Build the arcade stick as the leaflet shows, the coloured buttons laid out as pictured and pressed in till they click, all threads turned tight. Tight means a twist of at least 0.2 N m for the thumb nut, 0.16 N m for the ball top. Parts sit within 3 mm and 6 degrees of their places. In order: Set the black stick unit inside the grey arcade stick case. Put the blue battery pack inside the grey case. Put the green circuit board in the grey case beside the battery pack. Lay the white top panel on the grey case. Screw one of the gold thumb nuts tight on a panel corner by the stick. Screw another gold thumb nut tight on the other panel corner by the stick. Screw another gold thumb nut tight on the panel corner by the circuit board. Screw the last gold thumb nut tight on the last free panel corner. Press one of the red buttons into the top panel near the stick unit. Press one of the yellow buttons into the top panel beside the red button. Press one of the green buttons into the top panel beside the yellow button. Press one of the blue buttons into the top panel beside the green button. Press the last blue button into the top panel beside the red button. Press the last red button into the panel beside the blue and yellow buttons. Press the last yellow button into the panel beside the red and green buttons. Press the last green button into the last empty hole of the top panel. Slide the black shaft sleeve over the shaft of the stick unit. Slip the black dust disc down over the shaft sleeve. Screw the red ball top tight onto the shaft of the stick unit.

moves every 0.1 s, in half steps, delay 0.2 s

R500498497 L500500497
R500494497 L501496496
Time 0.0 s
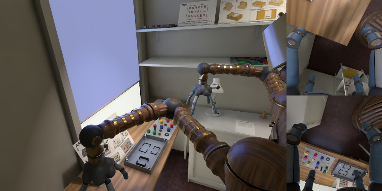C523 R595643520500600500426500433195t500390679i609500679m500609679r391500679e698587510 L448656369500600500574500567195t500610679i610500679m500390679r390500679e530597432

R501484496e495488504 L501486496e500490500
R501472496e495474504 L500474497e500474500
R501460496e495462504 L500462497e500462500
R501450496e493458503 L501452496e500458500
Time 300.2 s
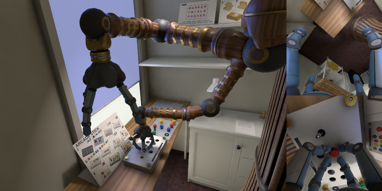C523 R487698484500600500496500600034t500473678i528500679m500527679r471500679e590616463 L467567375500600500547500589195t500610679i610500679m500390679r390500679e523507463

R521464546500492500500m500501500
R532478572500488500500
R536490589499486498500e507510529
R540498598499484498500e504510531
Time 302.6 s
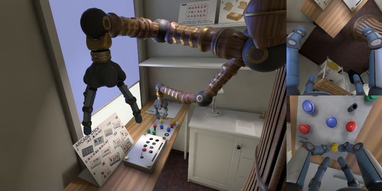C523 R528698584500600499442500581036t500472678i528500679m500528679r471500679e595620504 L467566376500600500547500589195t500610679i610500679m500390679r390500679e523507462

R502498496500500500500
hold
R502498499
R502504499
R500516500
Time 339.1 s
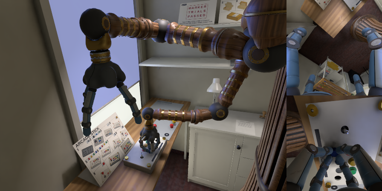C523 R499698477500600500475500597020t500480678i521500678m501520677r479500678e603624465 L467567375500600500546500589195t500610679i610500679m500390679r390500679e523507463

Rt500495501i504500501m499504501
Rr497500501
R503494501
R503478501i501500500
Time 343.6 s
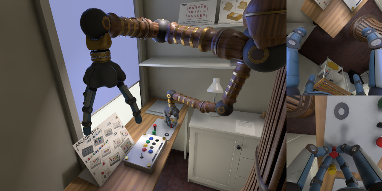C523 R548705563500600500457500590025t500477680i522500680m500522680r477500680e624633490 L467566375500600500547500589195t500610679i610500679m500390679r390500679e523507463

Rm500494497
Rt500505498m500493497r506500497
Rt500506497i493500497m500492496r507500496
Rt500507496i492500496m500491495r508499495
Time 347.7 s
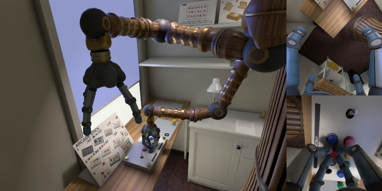C523 R500699489499600500453500588020t500479678i519499678m500519678r480499677e604625469 L467566375500600500547500589195t500610679i610500679m500390679r390500679e523507463

R504500499
R504496499
R504492499
R504490499
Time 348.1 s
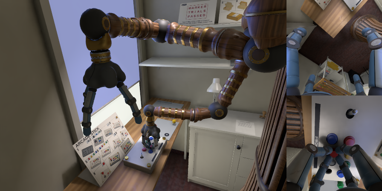C523 R500699489499600500453500588020t500479678i519499678m500519678r480499678e604625469 L467567375500600500547500589195t500610679i610500679m500390679r390500679e523507463

Ri490498495r508500496
hold
R503494501
Rt500503499i494500497m501494497r503501499
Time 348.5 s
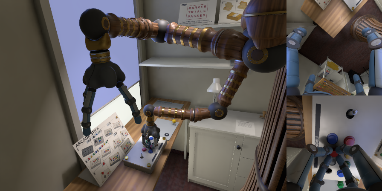C523 R501699489500600500453500588019t500480678i519499678m500519678r480499678e604625469 L467567375500600500546500589195t500610679i610500679m500390679r390500679e523507463

Rt500498501i498502499m499497498r502501499
Rt500498501i497503498m499496498r503501498
hold
Rt500497501i501502500m499501500r499501500
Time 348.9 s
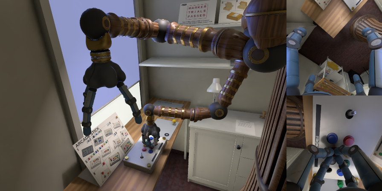C523 R500698489499600500453500588010t500485675i514498676m501514676r484499676e604625469 L467567375500600500547500589195t500610679i610500679m500390679r390500679e523507463

Rt500492503i509502502m499508502r493501502
Rt500489503i513501503m499513503r489501503
Rm500514503r489501503
hold
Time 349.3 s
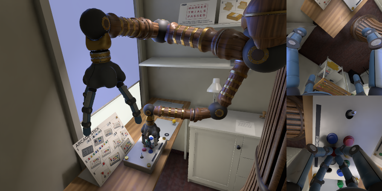C523 R501698489499600500453500588019t500479677i519500677m500517676r481499676e604625469 L467567375500600500547500589195t500610679i610500679m500390679r390500679e523507463

Rm500503501
hold
R503494501
R503478501
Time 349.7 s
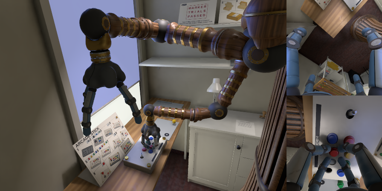C523 R501698489500600500453500588036t500473679i527500679m500529679r472500679e604625469 L467567375500600500547500589195t500610679i610500679m500390679r390500679e523507463

R507462507t500499500i501500500e493494493
R521462531
R536470557
R550484577
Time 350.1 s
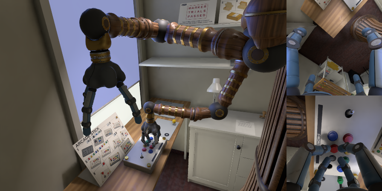C523 R501693490499600500453500588036t500472679i528500679m500528679r472500679e604625469 L467567375500600500547500589195t500610679i610500679m500390679r390500679e523507463

R556496586
R556500590
R556500590
R555500588
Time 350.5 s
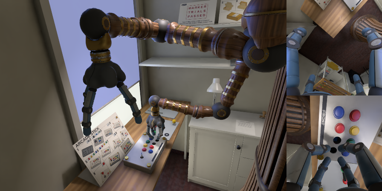C523 R512690507499600500453500588037t500472679i528500679m500528679r472500679e611628474 L467567375500600500547500589195t500610679i610500679m500390679r390500679e523507463

R555500588
R557500587502502499500
R557500587
R557500587e503502515
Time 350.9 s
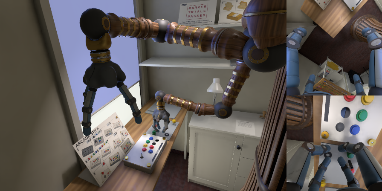C523 R524690527499600500453500588037t500472679i528500679m500528679r472500679e617631481 L467567375500600500547500589195t500610679i610500679m500390679r390500679e522507463

R554498587
R554498587
R557498587
R556498586
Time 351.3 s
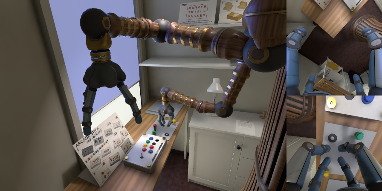C523 R536690546499600500453500588037t500472679i528500679m500528679r472500679e620632485 L467567375500600500547500589195t500610679i610500679m500390679r390500679e522507463

R554498587
R554500587
R553502582502502499500
R548516571
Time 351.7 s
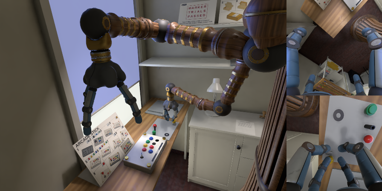C523 R548690565499600500453500588037t500472679i528500679m500528679r472500679e620632490 L467566375500600500547500589195t500610679i610500679m500390679r390500679e522507463

R539530558
R522538533
R507536510
R502520499
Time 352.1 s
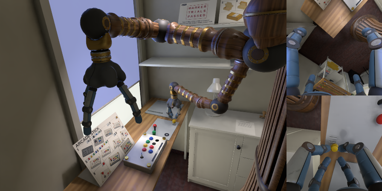C523 R557695580500600499454501589037t500472679i528500679m500528679r472500679e617631495 L467566376500600500547500589195t500610679i610500679m500390679r390500679e523507463

hold
hold
hold
hold
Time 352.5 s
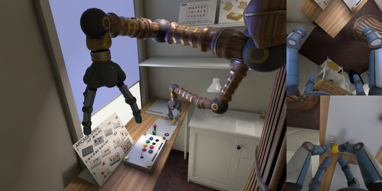C523 R557699581500600500454500589037t500472679i528500679m500528679r472500679e618631495 L467566375500600500547500589195t500610679i610500679m500390679r390500679e523507463

R501502497
R499512498
R497522499
R499526498e483496500
R501524497
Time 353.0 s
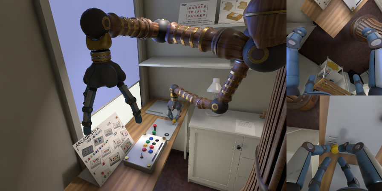C523 R557700581500600500454500589037t500472679i528500679m500528679r472500679e618631495 L467566376500600500547500589195t500610679i610500679m500390679r390500679e523507463

R501514497
hold
hold
Rt500502500i498500500m500496500r502500500
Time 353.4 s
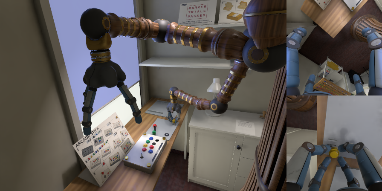C523 R557705581500600500454500589037t500472679i528500679m500528679r472500679e617631495 L467567375500600500547500589195t500610679i610500679m500390679r390500679e523507463

Rt500505500i495500500m500494500r505500500
hold
Rt500505500i495500500m500494499r505500500
Rt500505500i495500500m500494499r505500500
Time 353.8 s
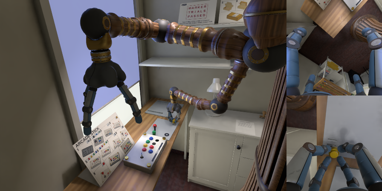C523 R557705581500600500454500589030t500475679i525500679m500524679r474500679e617631495 L467566375500600500546500589195t500610679i610500679m500390679r390500679e523507463

Rt500499500i495500500m500499499r502500500
Rt500502499i498500499m500497499r502500499
Rt500505497i495500496m500493496r506500496
Rt500507497i493500495m500491496r509500495
Rt500505498
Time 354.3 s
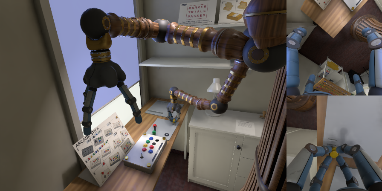C523 R556705581500600500454500589025t500477679i522500679m500522679r477500679e617631495 L467566375500600500547500589195t500610679i610500679m500390679r390500679e523507463

Ri495500498
Rt500505497i494500497m500492496r507500497
Rt500506497i492500497r508500496
R503498498t500507497i491500496m500492496r509500496
R503480498
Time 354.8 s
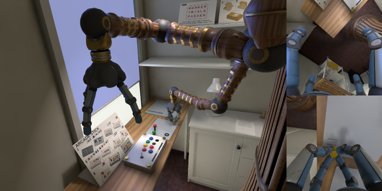C523 R556705581500600500454500589019t500479678i520500677m500518678r480500678e617631495 L467566375500600500547500589195t500610679i610500679m500390679r390500679e523507463

R499458496
R490438482
R482430466498502501500t500507496m500491495
R467446440
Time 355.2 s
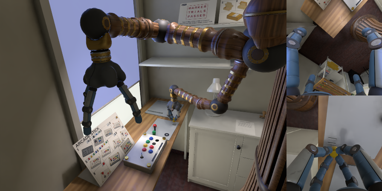C523 R556699580500600500454500589019t500480678i519500678m500518678r480500678e617631494 L467566376500600500547500589195t500610679i610500679m500390679r390500679e523507463

R452470419499504498500
R446488409499506498500
R447496408
R447498408498504501500
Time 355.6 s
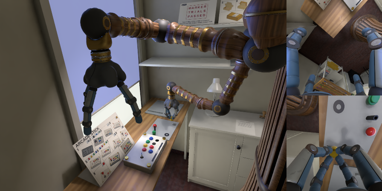C523 R547689566500600500456500590019t500480678i519500677m500518678r481500678e619632491 L467566375500600500546500589195t500610679i610500679m500390679r390500679e523507463

R446498409498504501500
R446498409498504501500e482494474
R446496409498504501500
R447496408500504500500
